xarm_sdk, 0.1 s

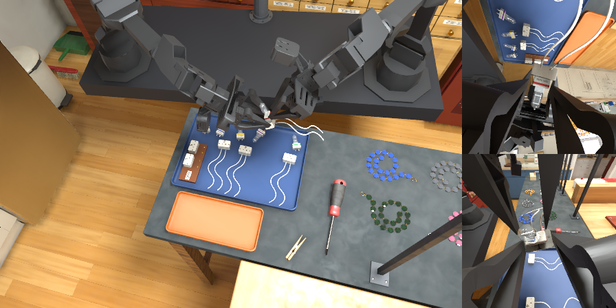R 437 77 1083, 12 87 -48, 97 -1 23, 34. L 428 92 1109, 12 -66 -74, 97 -7 22, 30. Camera 893 110 1746, -47 -13 -87, -14 99 -7
right.set_servo_cartesian([436.6, 76.6, 1082.6, 154.4, -58.0, 111.6])
right.set_gripper_position(440)
left.set_servo_cartesian([428.1, 92.2, 1109.5, 163.2, 39.6, 75.0])
left.set_gripper_position(384)

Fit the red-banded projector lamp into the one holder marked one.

right.set_servo_cartesian([437.3, 76.3, 1082.5, 154.2, -58.0, 111.7])
right.set_gripper_position(311)
left.set_servo_cartesian([423.4, 110.9, 1129.1, 162.6, 39.8, 75.1])
